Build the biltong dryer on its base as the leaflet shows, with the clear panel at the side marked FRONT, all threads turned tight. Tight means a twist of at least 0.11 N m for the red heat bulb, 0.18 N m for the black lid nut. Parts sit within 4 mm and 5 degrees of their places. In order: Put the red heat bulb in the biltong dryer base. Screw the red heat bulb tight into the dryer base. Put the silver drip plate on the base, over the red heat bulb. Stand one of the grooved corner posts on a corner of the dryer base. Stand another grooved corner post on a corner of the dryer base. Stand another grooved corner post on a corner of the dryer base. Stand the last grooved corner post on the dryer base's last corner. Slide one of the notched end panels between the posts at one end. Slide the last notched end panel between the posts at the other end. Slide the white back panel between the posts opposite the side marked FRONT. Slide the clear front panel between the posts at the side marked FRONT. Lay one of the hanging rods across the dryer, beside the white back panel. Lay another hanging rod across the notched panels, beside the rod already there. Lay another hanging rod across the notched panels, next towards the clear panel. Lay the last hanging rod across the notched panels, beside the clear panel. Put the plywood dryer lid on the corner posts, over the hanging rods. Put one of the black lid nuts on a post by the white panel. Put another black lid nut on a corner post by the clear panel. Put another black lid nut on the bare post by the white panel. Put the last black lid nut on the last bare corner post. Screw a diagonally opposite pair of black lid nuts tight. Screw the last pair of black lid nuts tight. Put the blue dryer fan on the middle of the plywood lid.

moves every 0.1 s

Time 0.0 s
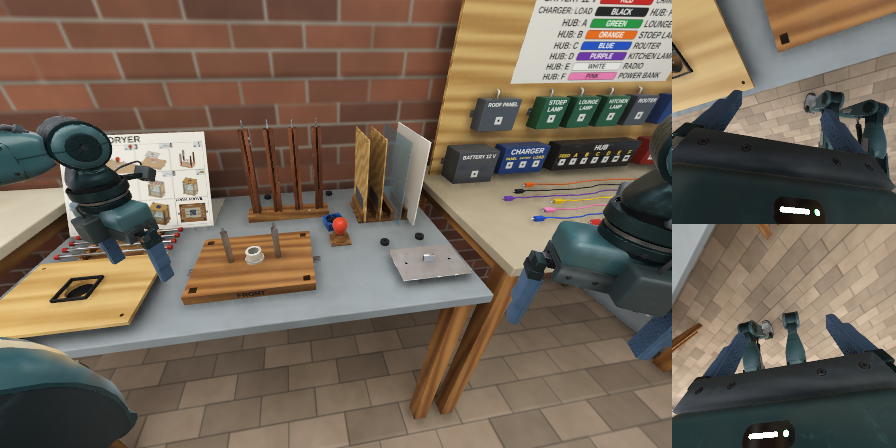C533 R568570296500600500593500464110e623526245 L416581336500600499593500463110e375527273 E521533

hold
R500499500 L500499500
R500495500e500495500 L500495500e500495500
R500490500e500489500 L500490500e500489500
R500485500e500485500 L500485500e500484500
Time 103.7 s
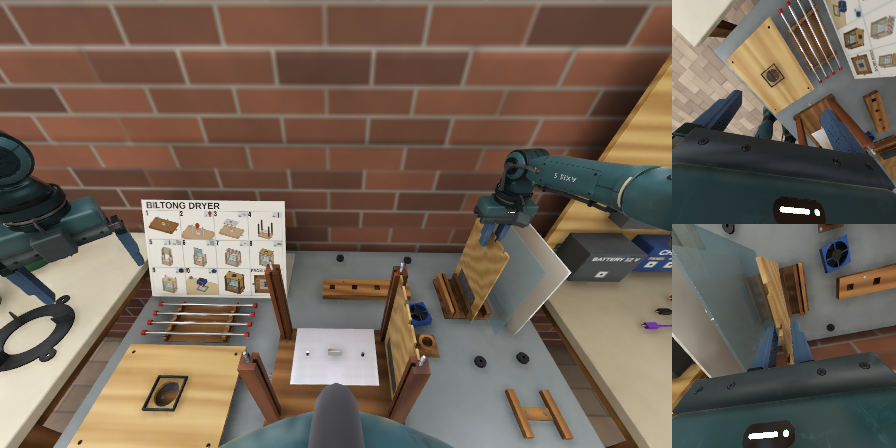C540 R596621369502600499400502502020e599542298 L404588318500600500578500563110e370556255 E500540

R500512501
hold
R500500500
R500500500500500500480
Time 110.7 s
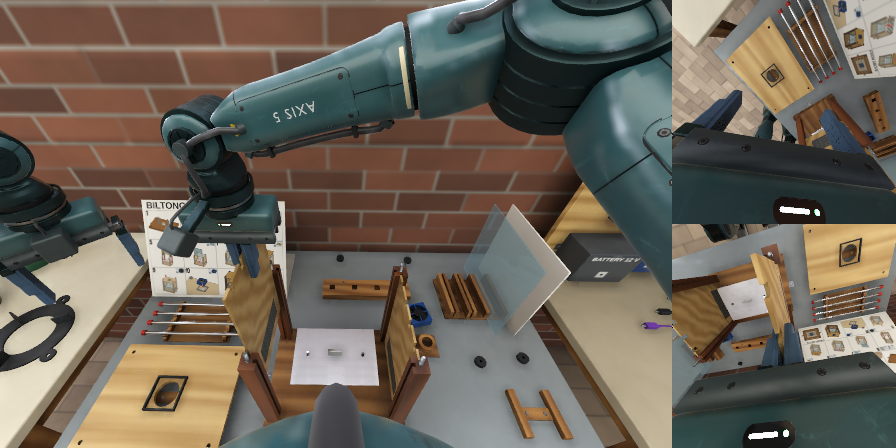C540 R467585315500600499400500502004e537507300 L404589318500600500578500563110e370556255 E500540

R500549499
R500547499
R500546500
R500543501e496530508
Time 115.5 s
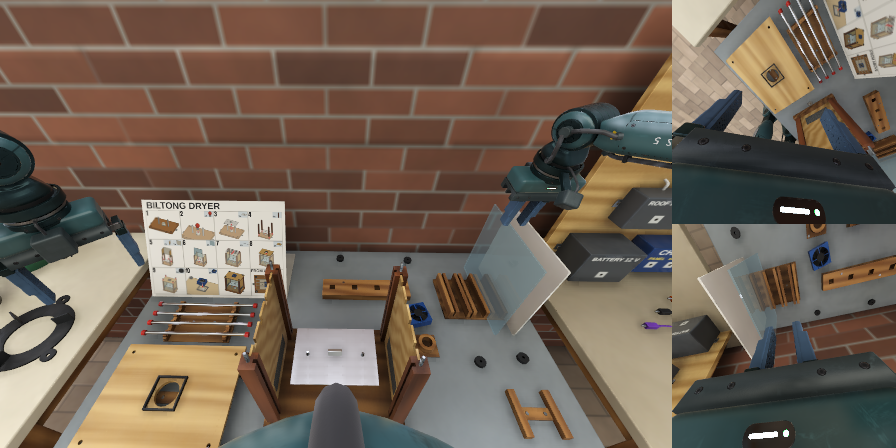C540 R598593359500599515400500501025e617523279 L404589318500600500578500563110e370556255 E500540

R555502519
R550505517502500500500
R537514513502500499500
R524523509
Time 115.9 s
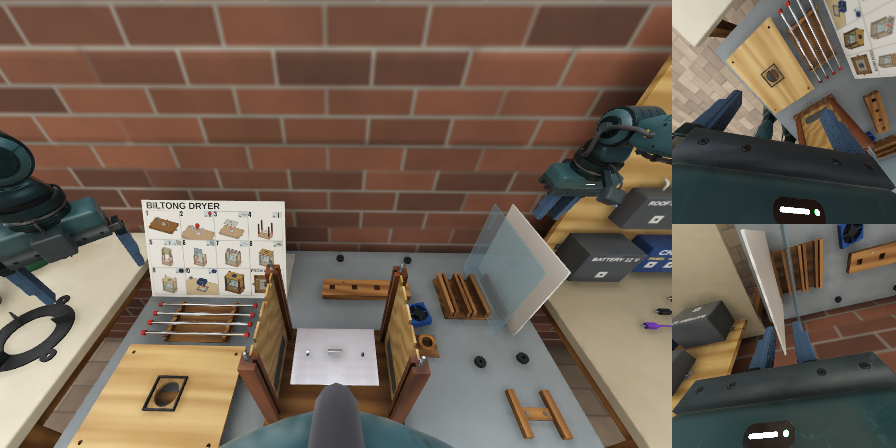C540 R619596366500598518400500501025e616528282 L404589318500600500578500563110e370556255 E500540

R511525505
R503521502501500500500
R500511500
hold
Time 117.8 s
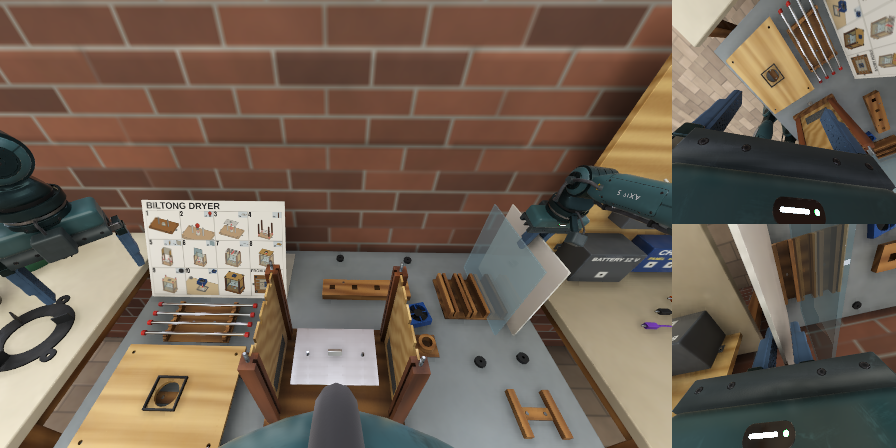C540 R623623371498598519400498501020e609545290 L404589318500600500578500563110e370556255 E500540

hold
hold
hold
hold
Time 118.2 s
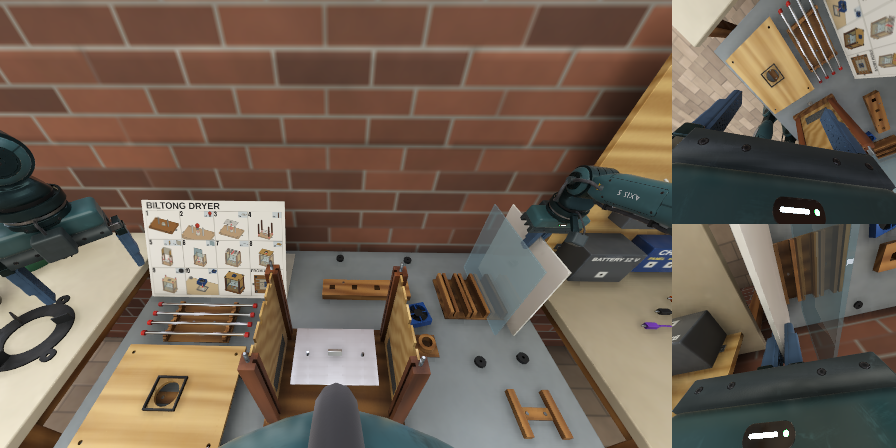C540 R623623371499598519400498501004e609545290 L404589318500600500578500563110e370556255 E500540

hold
hold
hold
hold
R499486500500500501500
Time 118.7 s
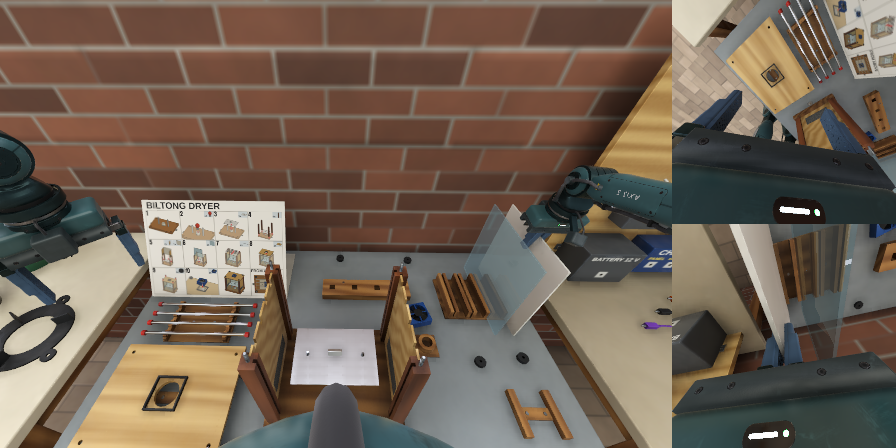C540 R623623371499598519400499501004e609545290 L404589318500600500578500563110e370556255 E500540

R499470500
R500453500
R501442498
R502439492500500500500e510466485
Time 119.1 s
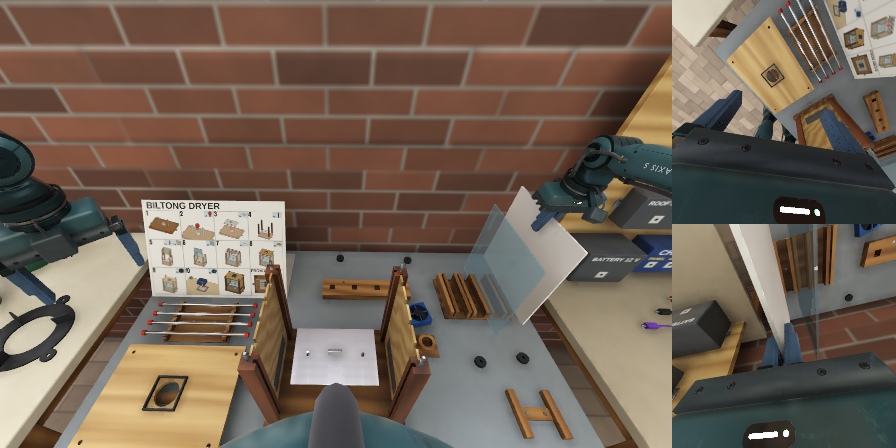C540 R623605371498598519400498502004e612535287 L404589318500600500578500563110e370556255 E500540

R502442483
R501447472
R501449465
R501451462
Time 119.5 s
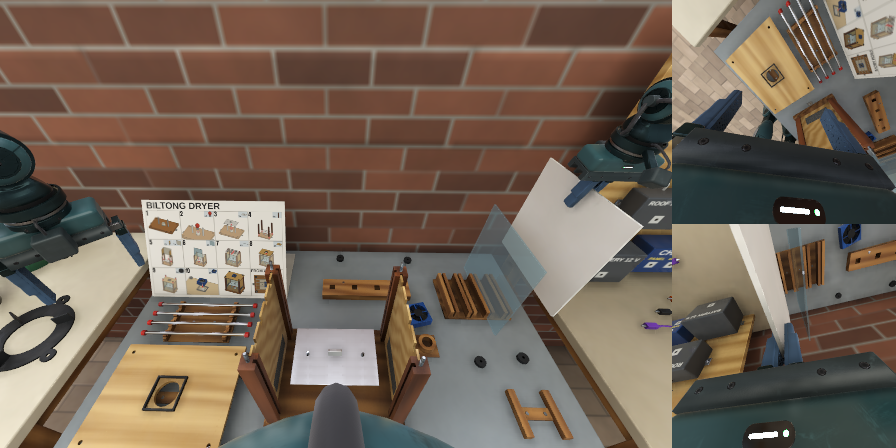C540 R623583362499598519400499502004e621523274 L404589318500600500578500563110e370556255 E500540

R500452462
R500451463
R499451463
R494453464500498500500
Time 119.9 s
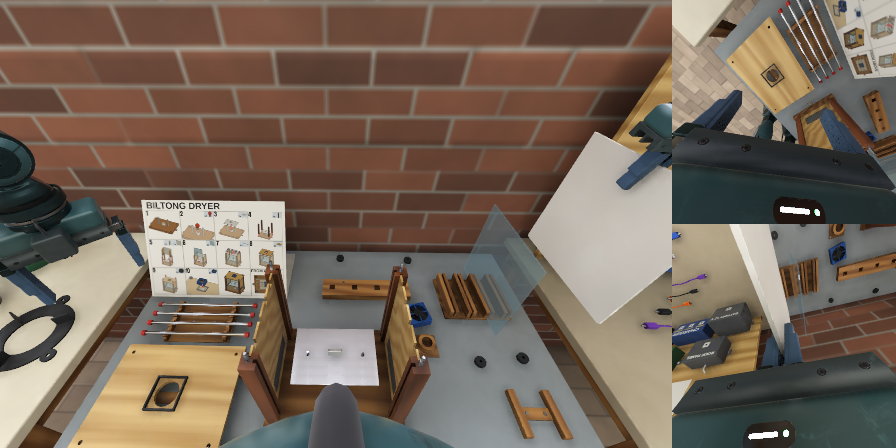C540 R623559344499598519400499502004e627520259 L404589318500600500578500563110e370556255 E500540

R485456467500495500500
R470465476500489500500e501492489
R455475485500484500500e497488497
R444486494500480500500e494487506
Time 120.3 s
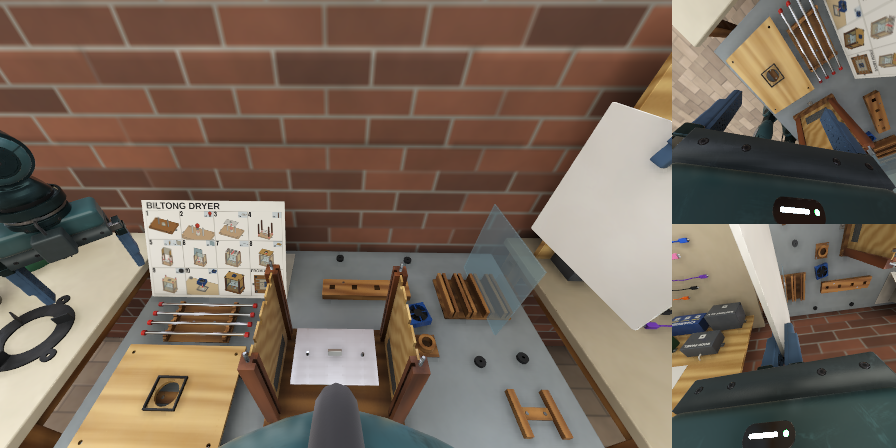C540 R614545334497598519400499490004e628517254 L403589318500600500578500563110e370556255 E500540

R439494501500478500500e491487513
R437498504500477500500e488486518
R437499504500477500500e485484521
R437499503500477500500e482483523
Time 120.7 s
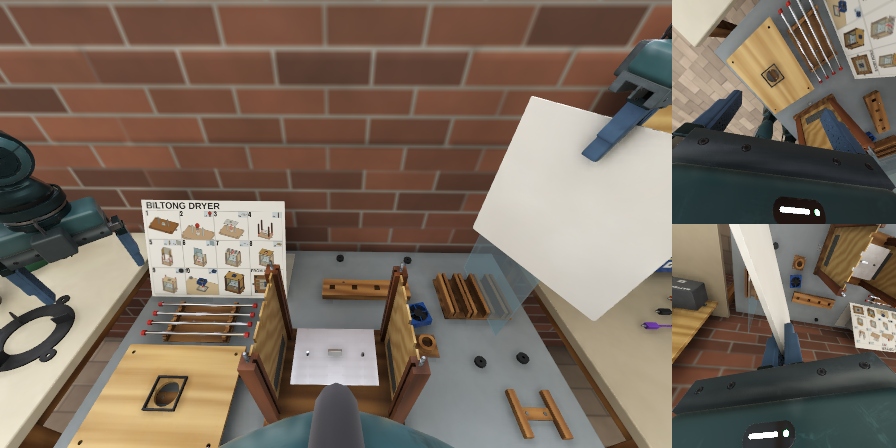C540 R584542334491598517411499455004e623511261 L404589318500600500578500563110e370556255 E500540

R436498503500477500500
R436498504500477500500
R437499504500478500500
R436499503501478501500e470486528
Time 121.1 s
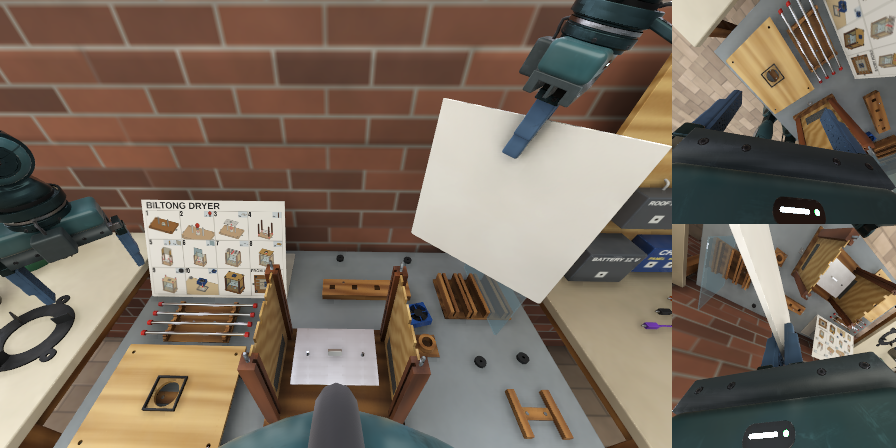C540 R557542335486598512431499427004e613504272 L404589318500600500578500563110e370556255 E500540

R436498503501477501500e466486528
R437498503500477500500e462488529
R438498503500478500500
R437499503500477500500
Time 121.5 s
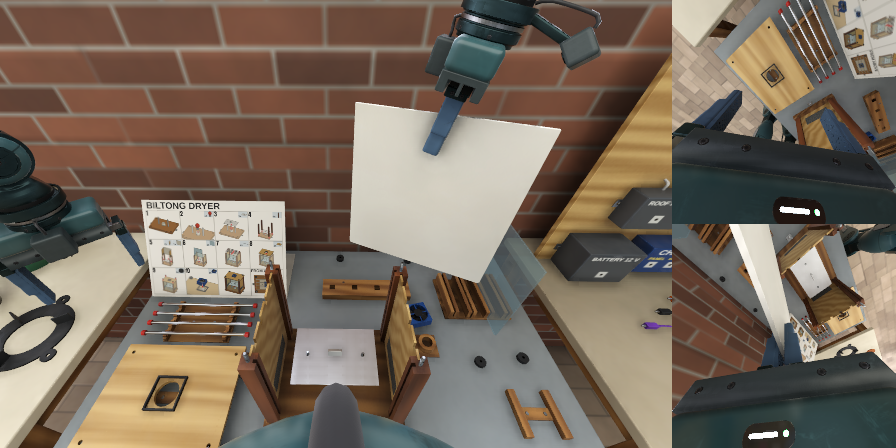C540 R533541336483598508456499410004e597499285 L404589318500600500578500563110e370556255 E500540

R438499503501478501500
R442498503501480501500
R450499502500482501500e457499517
R464507501500486500500
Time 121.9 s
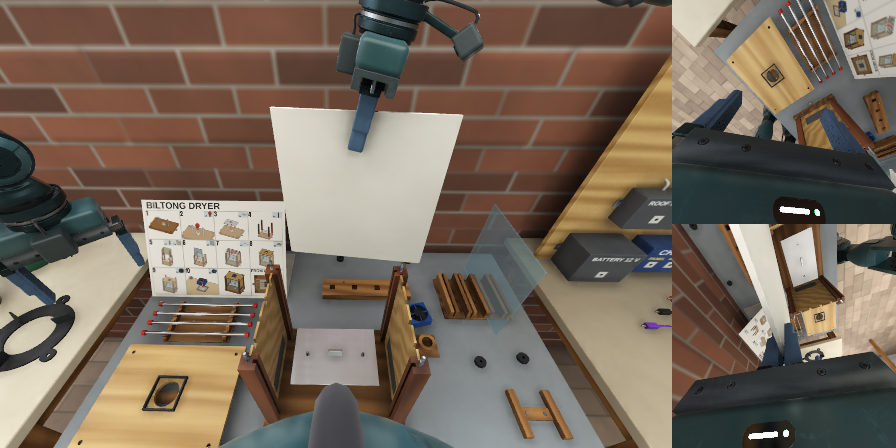C540 R504541337480598501490499400004e577499295 L404589318500600500578500563110e370556255 E500540

R479515501501492500500
R491519501
R498518500500499500500
R500511500
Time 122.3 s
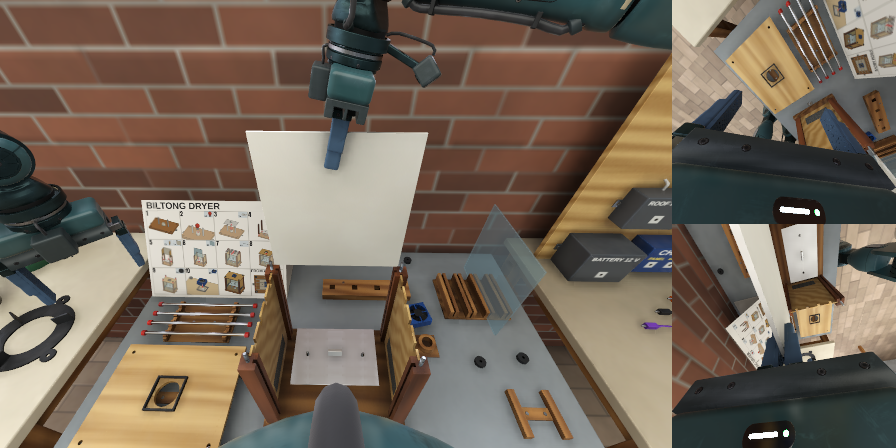C540 R498549337480598500498500400004e573502298 L404589318500600500578500563110e370556255 E500540

hold
hold
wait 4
R500501499
R500503499
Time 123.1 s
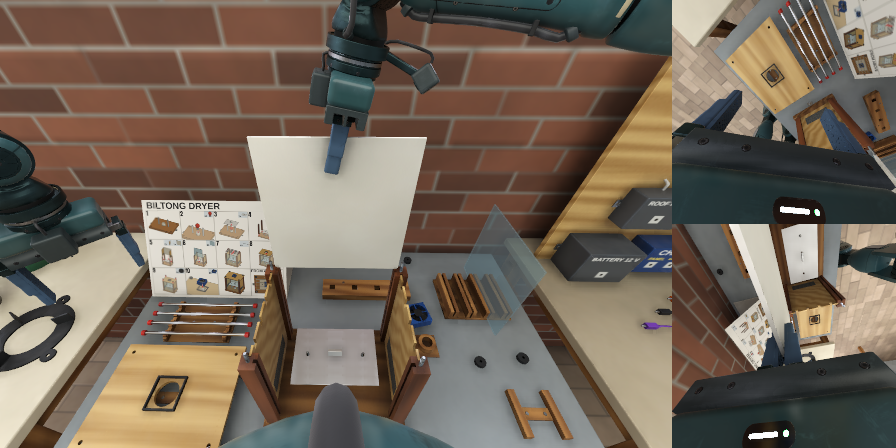C540 R498550337480598500498500400004e574502298 L404589318500600500578500563110e370556255 E500540

R500505499
R499505499
R499505500
R500505500
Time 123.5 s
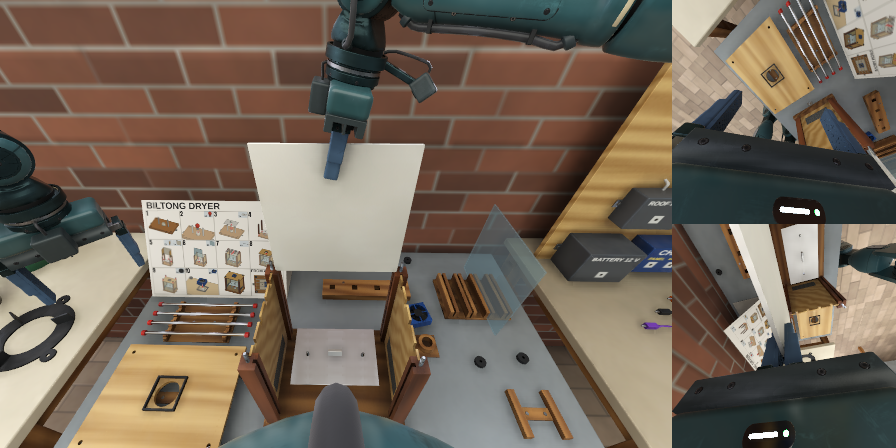C540 R498552337480598500498500400004e574503299 L404589318500600500578500563110e370556255 E500540

R501504500
R501502500
hold
hold
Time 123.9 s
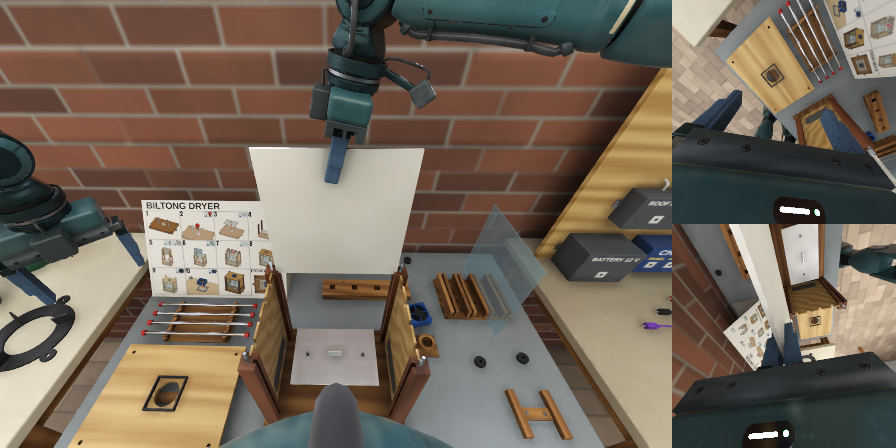C540 R498554337480598500498500400004e574504299 L404589318500600500578500563110e370556255 E500540

R499512500
R499526500
R500538500
R500544500
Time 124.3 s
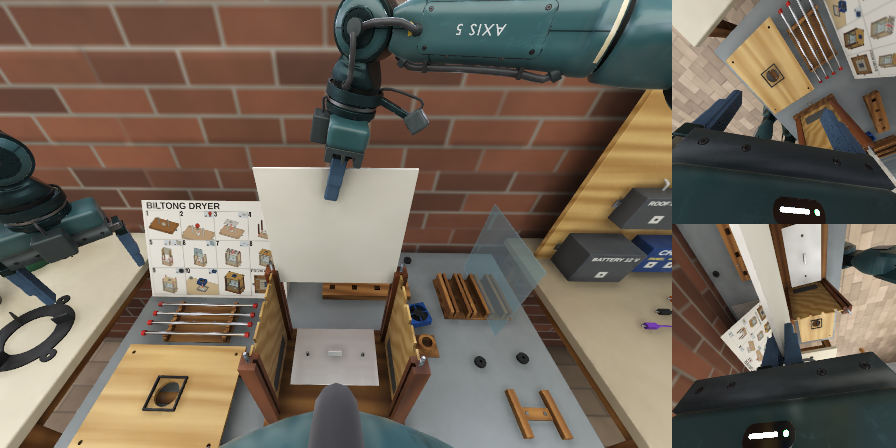C540 R498564337480598500498500400004e575508301 L404589318500600500578500563110e370556255 E500540

R500549500e502517507
R500548500e500517507
R500548500e499519507
R500548499
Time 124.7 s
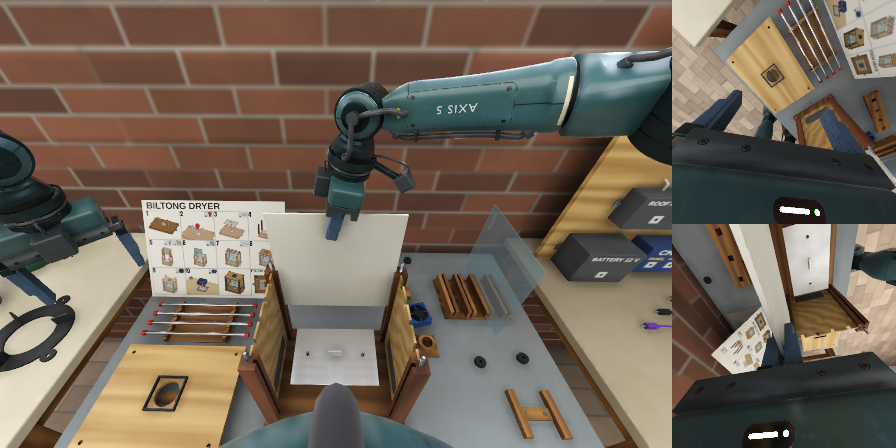C540 R498585337480598500499500400004e575516304 L404589318500600500578500563110e370556255 E500540

R500548500
R500547500
R500546500
R500542500
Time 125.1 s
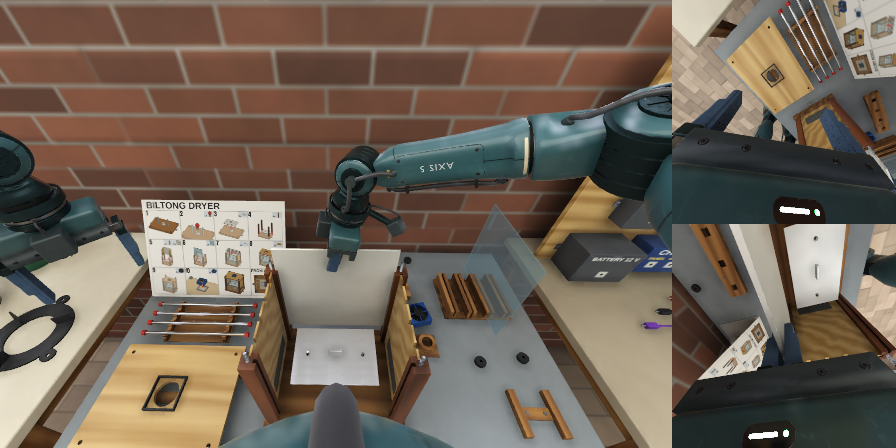C540 R498606336480598500499499400004e574526307 L404588318500600500578500563110e370556255 E500540

R500533500
R500523499
R500514499
R500508500
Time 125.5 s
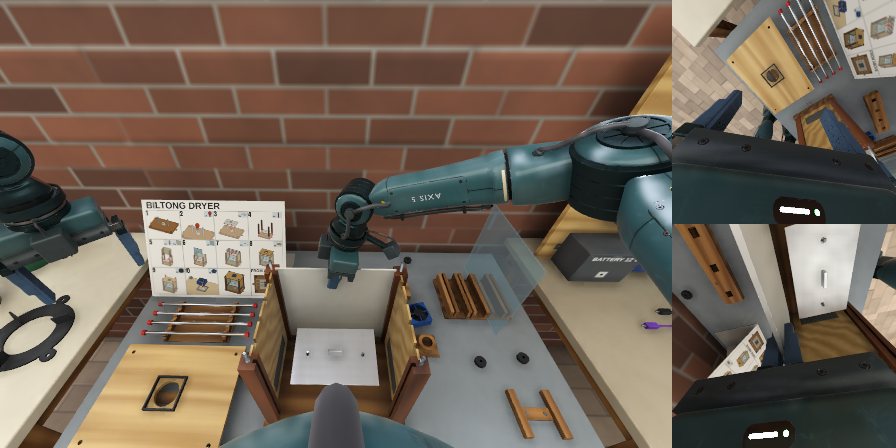C540 R498617336480598500499499400004e572533308 L404588318500600500578500563110e370556255 E500540

R500504500
hold
hold
R500500500500500500518
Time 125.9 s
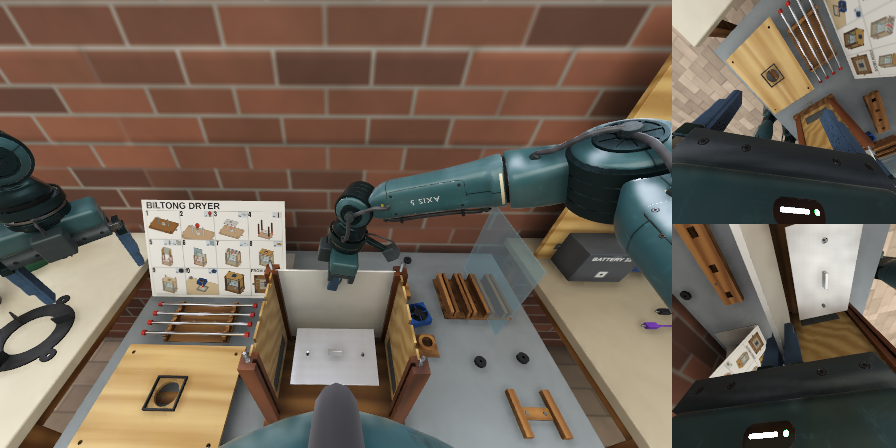C540 R498619336480598500499500400004e572533309 L404588318500600500578500563110e370556255 E500540

hold
hold
hold
hold
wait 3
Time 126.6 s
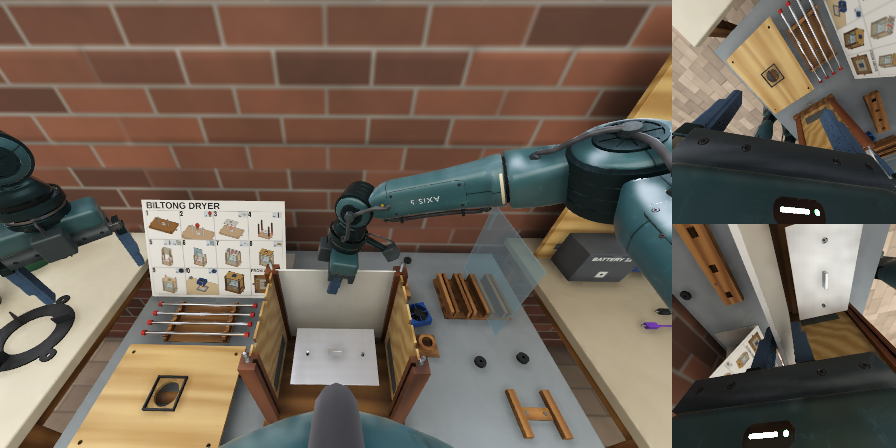C540 R498619336480598500499499400022e572533309 L404589318500600500578500563110e370556255 E500540

R500486500e500489499
R500470500
R500455500
R501448500
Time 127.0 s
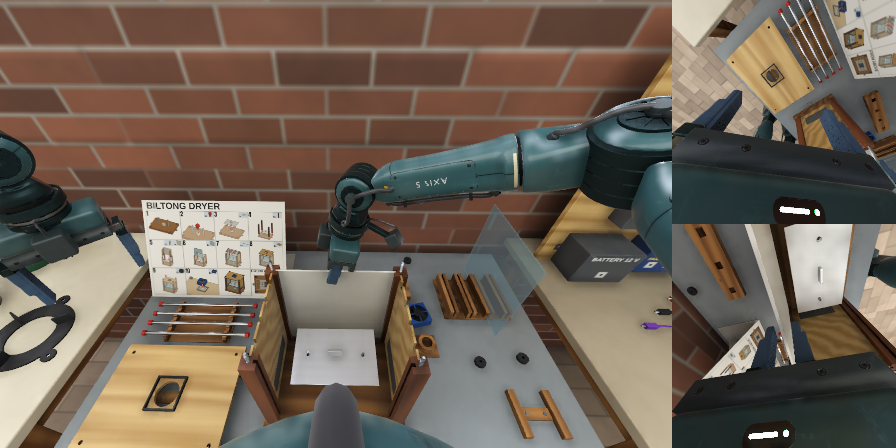C540 R498608336480598500499500400022e574527307 L404589318500600500578500563110e370556255 E500540

R507451502500503500500
R516463504500507500503
R532478509499513499500
R546491514499518499500e530490486
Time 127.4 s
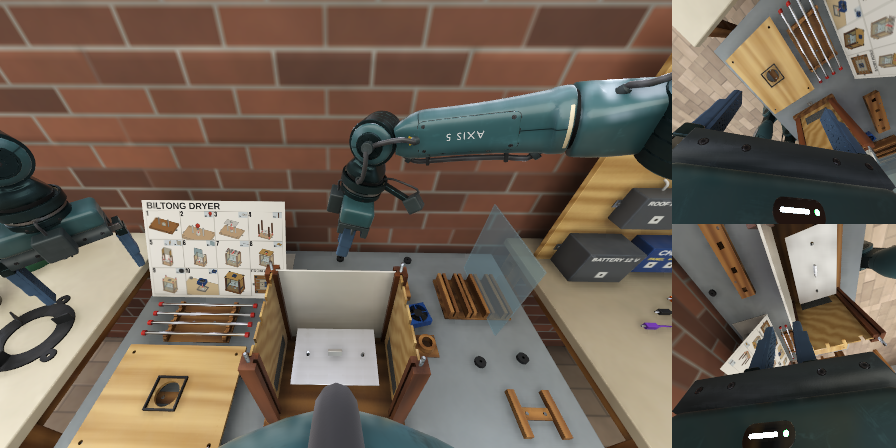C540 R506591339481598502488500401025e581518303 L404589318500600500578500563110e370556255 E500540

R555499516499522499500
R559501518500524498500
R560502518499524498500
R560503517499524498500
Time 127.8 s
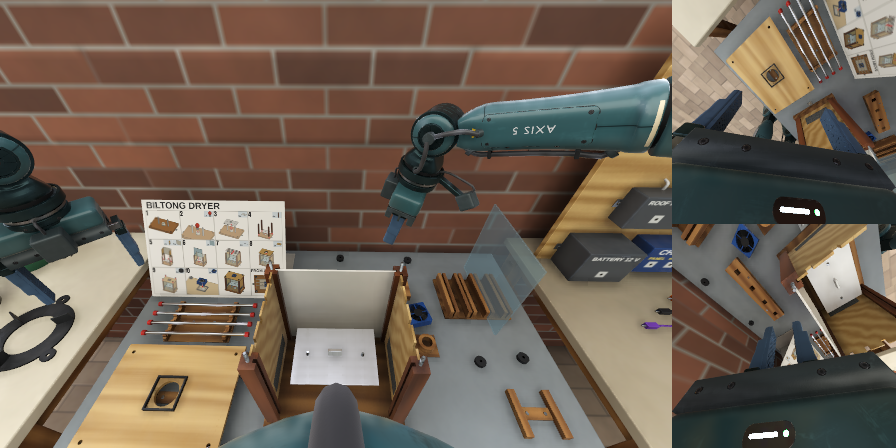C540 R530591346484599507455499411025e596517296 L404588318500600500578500563110e370556255 E500540

R560502517499525498500
R559502517499524499500e521500485
R560502518499524499500
R560502517499524498500
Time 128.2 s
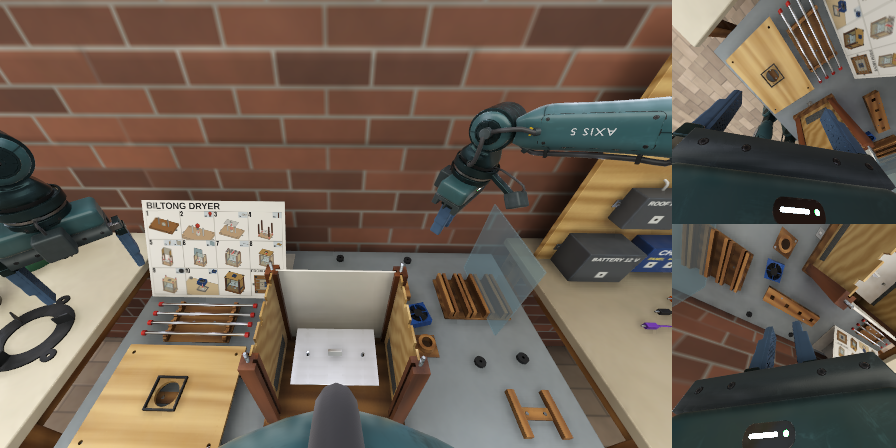C540 R554592353489599510428499430025e606518289 L404589318500600500578500563110e370556255 E500540

R560502516498524498500
R560502517498524499500
R560502517499524499500e510514495
R559503516499524499500e506512498
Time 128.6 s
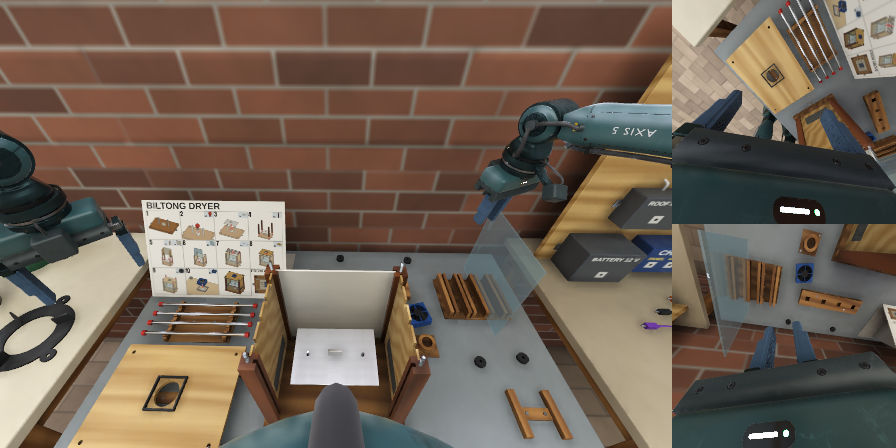C540 R583593361495599511406499465025e611522286 L404589318500600500578500563110e370556255 E500540

R558503516498524499500
R553504515498521499500
R540514512499516499500
R528523508500511499500
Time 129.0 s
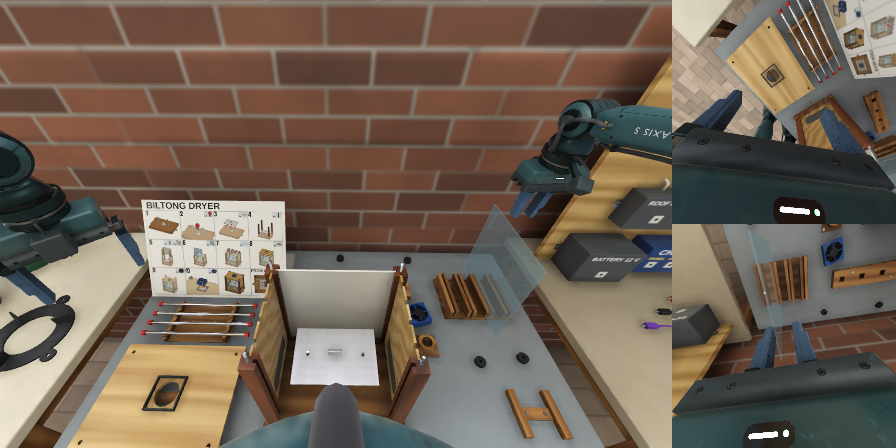C540 R606596367500600509400500496025e610527288 L404589318500600500578500563110e370556255 E500540

R514524504500506499500
R504520502
R500512501
hold
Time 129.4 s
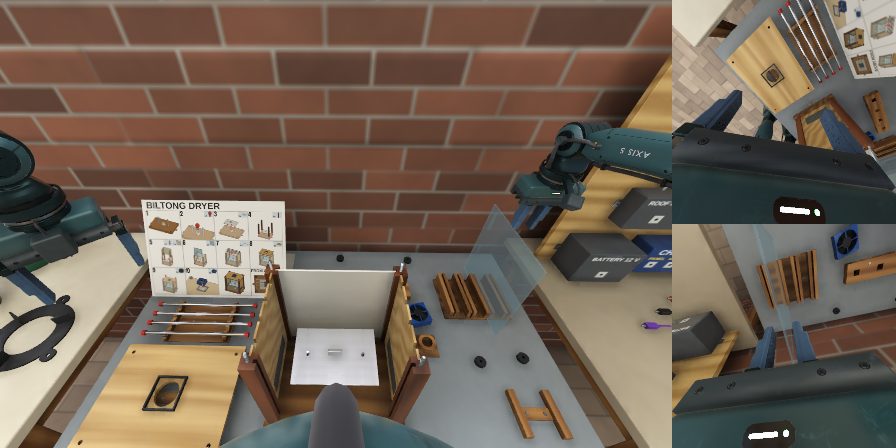C540 R610604368501600508400501502025e609532290 L404589318500600500578500563110e370556255 E500540

hold
hold
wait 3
R501513502500500501500
R502526504501500502495
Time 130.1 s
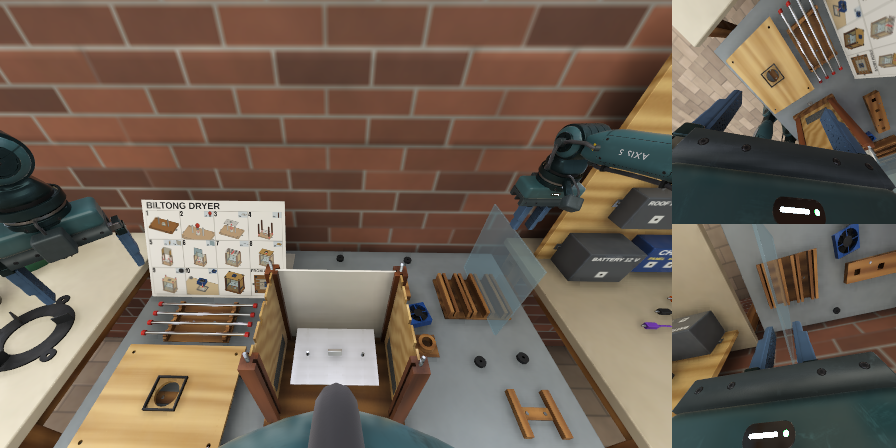C540 R610605368501600509400501501025e609533291 L404589318500600500578500563110e370556255 E500540

R502534504
R501533504
R499528503
R499522502
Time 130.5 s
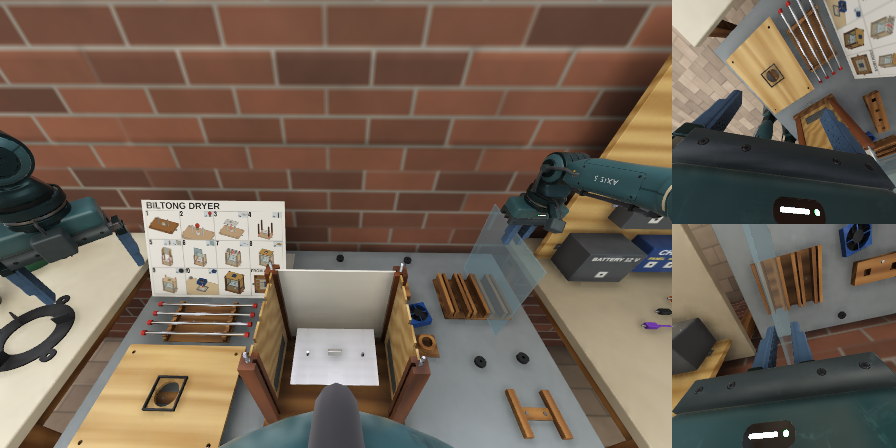C540 R610620370499600509400499501020e606541293 L404589318500600500578500563110e370556255 E500540

R500512501
hold
hold
R500500500500501500480
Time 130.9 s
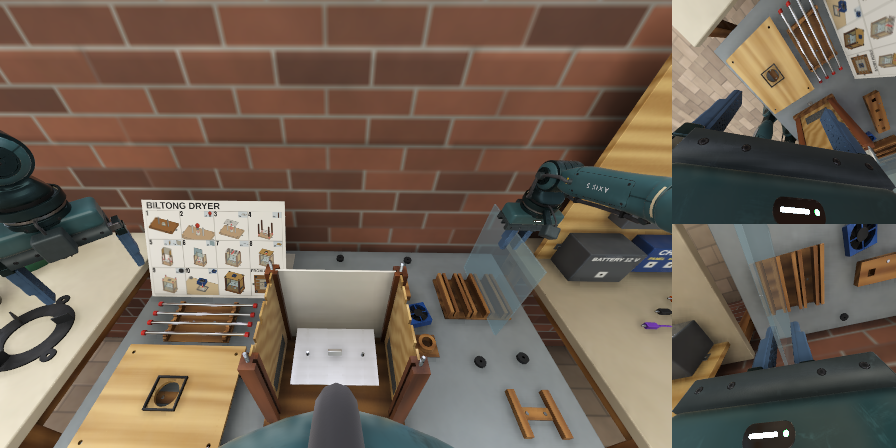C540 R610623370499600509400499501020e605543294 L404589318500600500578500563110e370556255 E500540

hold
hold
hold
hold
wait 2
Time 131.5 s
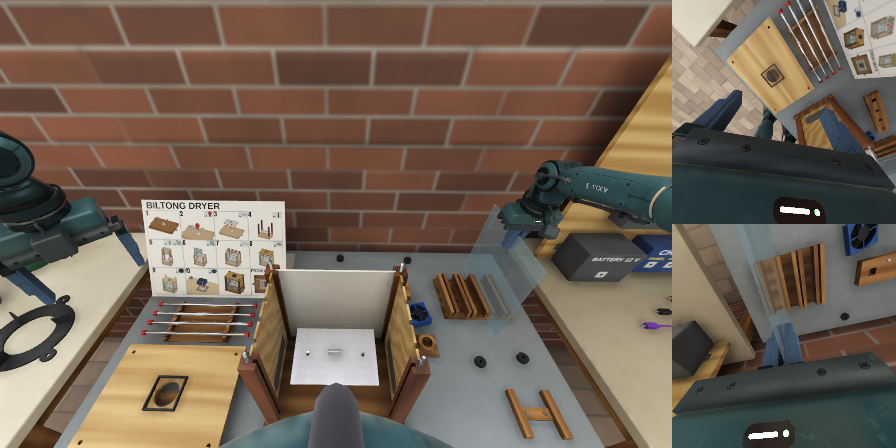C540 R610623370499600509400499502004e605543294 L404589318500600500578500563110e370556255 E500540

hold
R500487500
R500472500
R499455498
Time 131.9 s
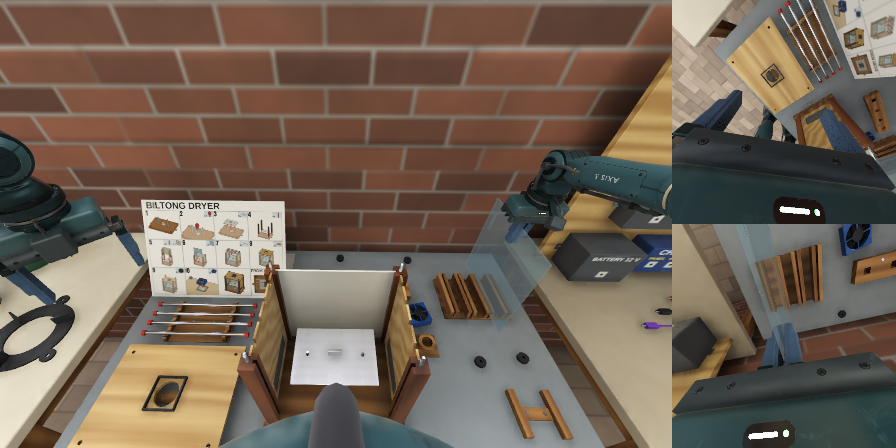C540 R610616370499600509400499502004e606540293 L403589318500600500578500563110e370556255 E500540

R497446495
R492443488e514465482
R486445481e515464479
R482447477
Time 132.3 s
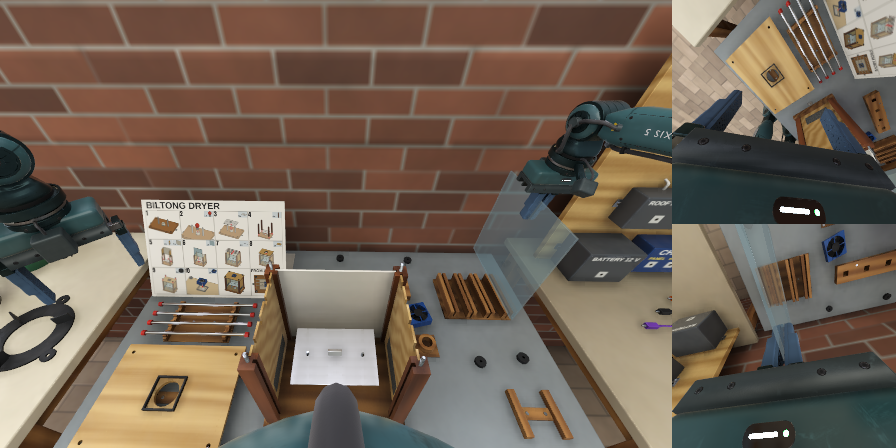C540 R607595365499600510400499502004e612526286 L404589318500600500578500563110e370556255 E500540

R481448476
R481449476
R481449476
R481448476
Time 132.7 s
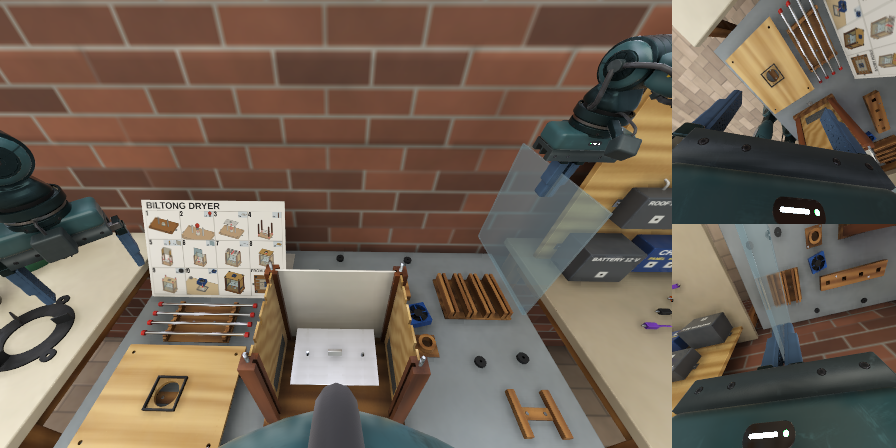C540 R598569354500600510400499502004e617516276 L404589318500600500578500563110e370556255 E500540

R480449476
R477451475500498500500
R473454473500495500500e499482487
R466462472500490501500e498483488
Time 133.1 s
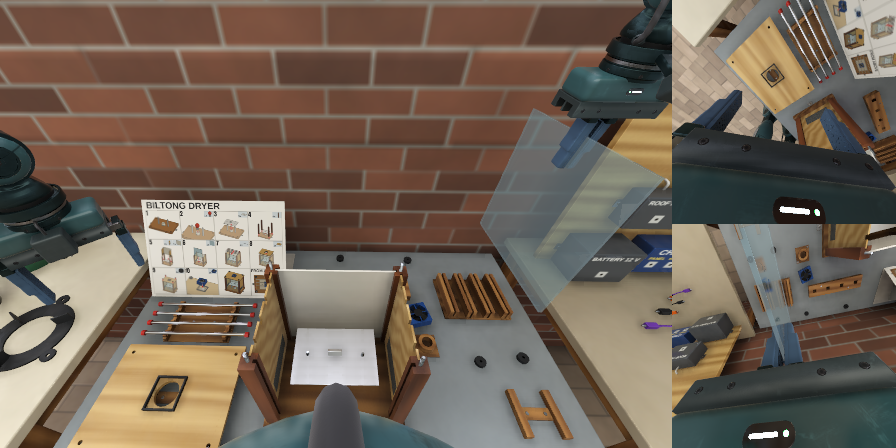C540 R587549343499600510400499498004e618509270 L404589318500600500578500563110e370556255 E500540

R459469471500485501500
R453480470500479500500
R449489470500476499500
R447495471500474500500
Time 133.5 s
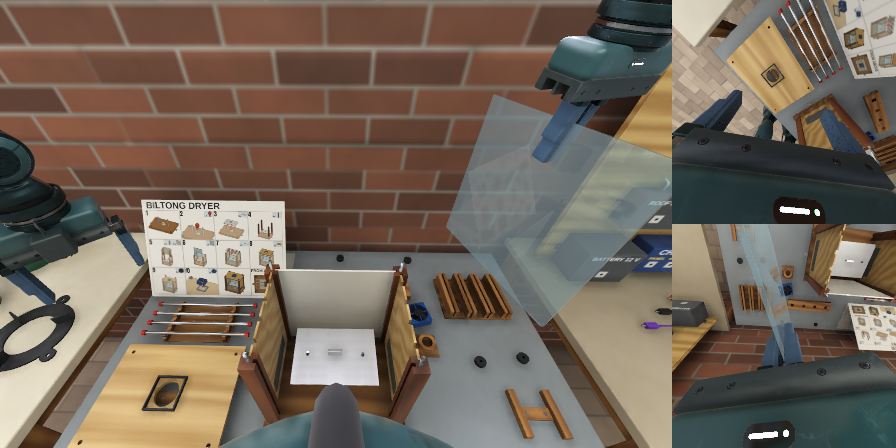C540 R570542331497600509404500471004e616504268 L404588318500600500578500563110e370556255 E500540

R447497472500473500500e490489505
R447498471500473500500e487487507
R446498471500473500500e484487510
R446499471500473501500e480488513
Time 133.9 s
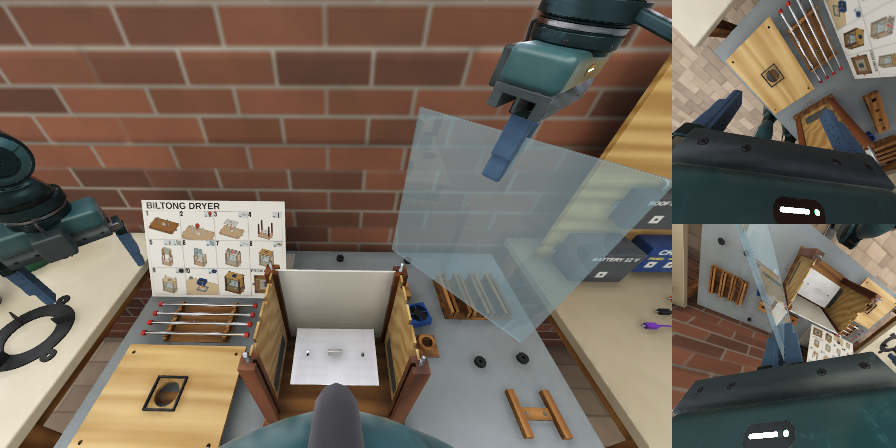C540 R544541317493599507427500432004e611499271 L404589318500600500578500563110e370556255 E500540

R446499471500473501500e477487515
R447499471500473500500e473487517
R446498471500473500500e468487518
R446498472500474500500e465488518
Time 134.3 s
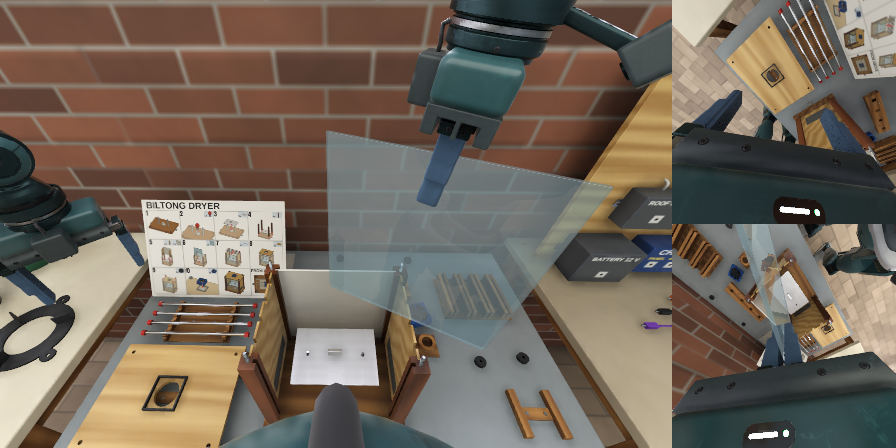C540 R524541306491599505455500411004e599493277 L404589318500600500578500563110e370556255 E500540

R447498472499474500500e462488518
R452499474499476501500e464490516
R459500477500479501500e467493513
R471508484500485501500e476499510
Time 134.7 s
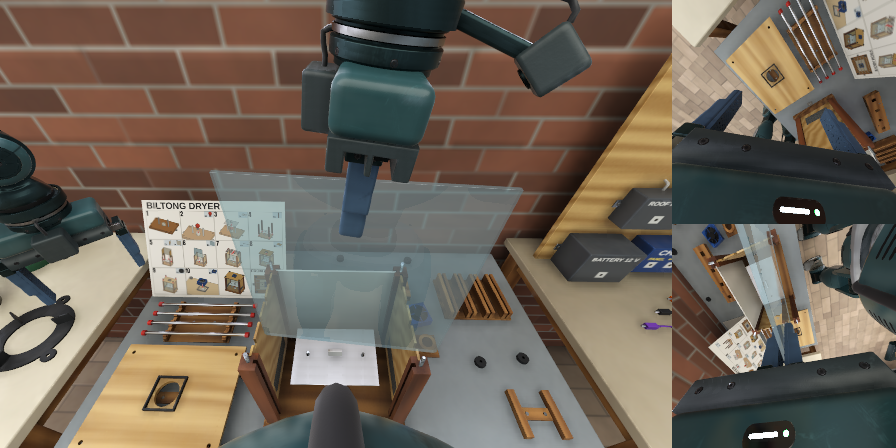C540 R504541295490599501489500401004e584489284 L404589318500600500578500563110e370556255 E500540

R483516491500491500500
R492518496500496500500
R498517499
R500510500
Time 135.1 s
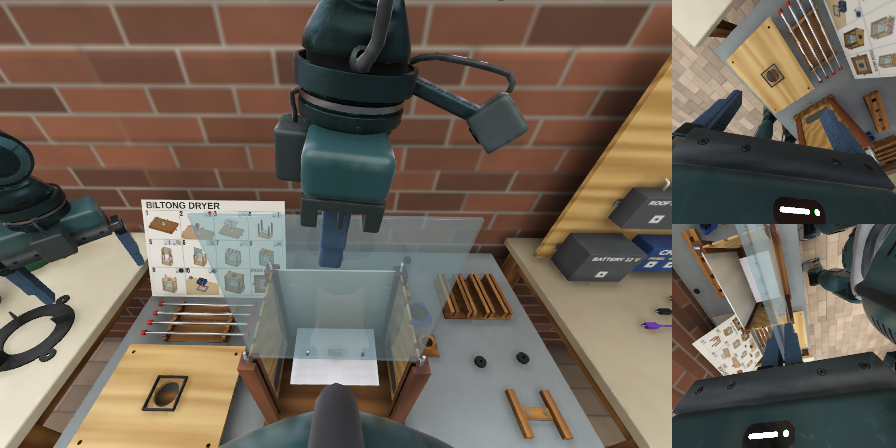C540 R499549292490599500498500400004e580490287 L404588318500600500578500563110e370556255 E500540

hold
R500499500
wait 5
R499500500
R499502500
R499503499
